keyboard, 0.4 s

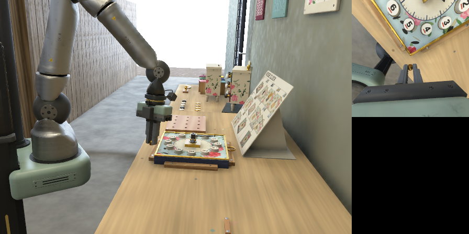R -70 364 982, -8 99 -12, 84 0 -54, 13. Base. Camera 453, 1 28 96, 100 -3 0

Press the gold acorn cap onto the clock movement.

> d72 r20 w61 x13
